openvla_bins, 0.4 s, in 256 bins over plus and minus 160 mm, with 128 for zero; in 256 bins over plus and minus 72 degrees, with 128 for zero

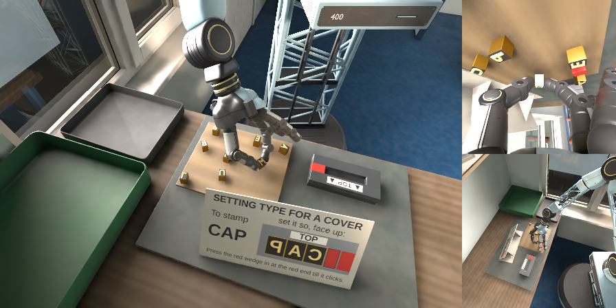R 66 9 635, 40 83 39, 76 -54 36, 12, tips 0 -18 176, 30 114 166, 0 17 178, -30 105 171. Camera 568, 1 -59 -81

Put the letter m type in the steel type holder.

128 133 134 127 128 128 0 128 128 128 128 128 128 128 128 128 128 128 128
